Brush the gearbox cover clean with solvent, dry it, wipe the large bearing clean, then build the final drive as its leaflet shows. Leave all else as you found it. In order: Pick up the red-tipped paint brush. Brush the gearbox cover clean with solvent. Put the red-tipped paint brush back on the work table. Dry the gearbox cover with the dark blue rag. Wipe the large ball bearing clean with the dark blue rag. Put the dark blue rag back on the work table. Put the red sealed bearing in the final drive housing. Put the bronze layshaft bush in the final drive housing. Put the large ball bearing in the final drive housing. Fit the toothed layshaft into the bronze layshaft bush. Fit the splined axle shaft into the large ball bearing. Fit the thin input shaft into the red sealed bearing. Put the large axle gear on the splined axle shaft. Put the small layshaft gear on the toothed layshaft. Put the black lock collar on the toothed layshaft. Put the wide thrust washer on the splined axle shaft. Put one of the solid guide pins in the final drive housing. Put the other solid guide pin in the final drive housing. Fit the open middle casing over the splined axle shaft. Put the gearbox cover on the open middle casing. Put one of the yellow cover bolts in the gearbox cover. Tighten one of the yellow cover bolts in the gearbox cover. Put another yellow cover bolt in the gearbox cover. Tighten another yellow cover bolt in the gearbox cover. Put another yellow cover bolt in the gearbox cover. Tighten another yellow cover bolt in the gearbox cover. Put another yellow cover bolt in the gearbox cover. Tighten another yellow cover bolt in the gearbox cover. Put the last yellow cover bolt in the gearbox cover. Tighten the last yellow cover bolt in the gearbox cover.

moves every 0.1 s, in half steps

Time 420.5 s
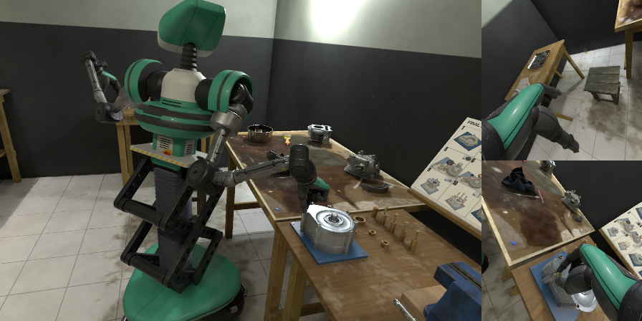C523 R554617452501600502570498571000t513536624i517556625m506545570r490541562l479541555e475605469 L327586668501600500449500414096t515512623i521394624m504394625r487393622l472396602e349592600

hold
Rt503498500i499502500
Rt502496500i499505500
Rt501496500i500505500
Rt496498500i504502500
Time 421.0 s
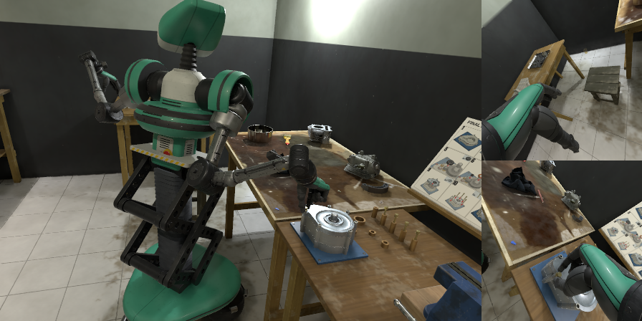C523 R554617452501600502570498571006t516532624i516561625m506545570r490541562l479541555e475605469 L327586668501600500449500414096t515512623i521394624m504394625r487393622l472396602e349592600

Rt491501500i508499500
Rt490504500i510496500
Rt493506500i507495500
Rt499507499i501494499
Rt505508499i497492498
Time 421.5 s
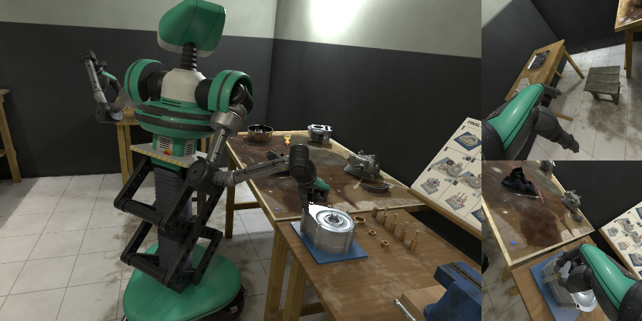C523 R554617452501600502570498571000t506539624i526555625m506545570r490541562l479541555e475605469 L327586668501600500449500414096t515512623i521394624m504394625r487393622l472396602e349592600

Rt507509499i495491498
R500500500t507505500i496495499
Rt507505499
hold
Rt508505498i498495498
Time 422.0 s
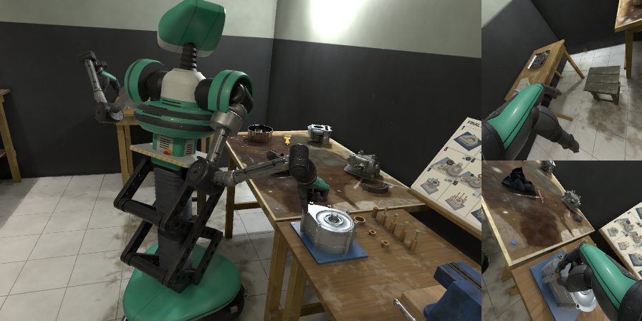C523 R554617452501600502570498571000t509538624i522554625m506545570r490541562l479541555e475605469 L327586668501600500449500414096t515512623i521394624m504394625r487393622l472396602e349592600

Rt508506498i497495498
Rt508506497i497494497
Rt508507497i497494497
hold
hold
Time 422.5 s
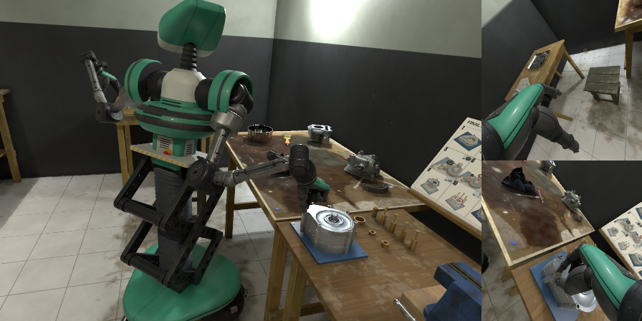C523 R554617452501600502570498571000t514536624i517556625m506545570r490541562l479541555e475605469 L327586668501600500449500414096t515512623i521394624m504394625r487393622l472396602e349592600

Rt503499500i499501500
Rt503496500i499504500
Rt502496500i499505500
Rt498497500i502503500
Rt493500500i507500500
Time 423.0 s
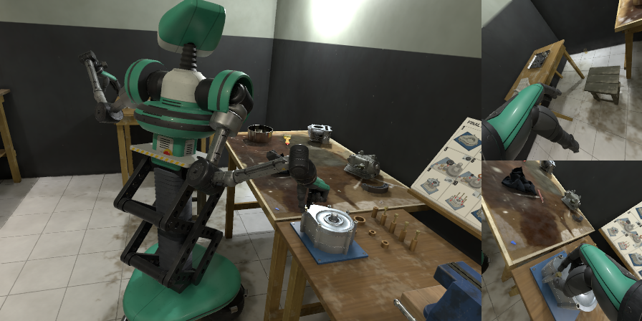C523 R554617452501600502570498571006t515532624i517561625m506545570r490541562l479541555e475605469 L327586668501600500449500414096t515512623i521394624m504394625r487393622l472396602e349592600

Rt489503500i509497500
Rt490505500i508495500
Rt496506500i503494500
Rt503508499i499493498
Rt507509499i496491498
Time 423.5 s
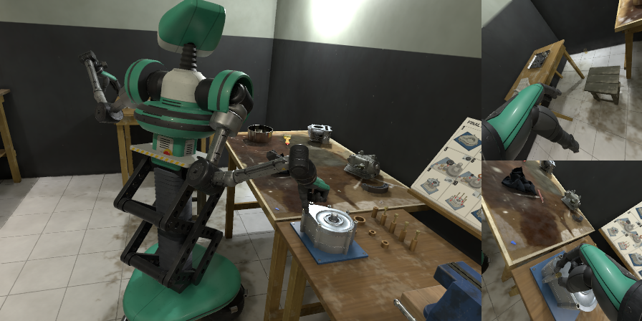C523 R554617452501600502570498571000t507539624i525553624m506545570r490541562l479541555e475605469 L327586668501600500449500414096t515512623i521394624m504394625r487393622l472396602e349592600

Rt508506499i496494498
hold
Rt507505499i497496498
Rt507505499
Rt508506498i497495498
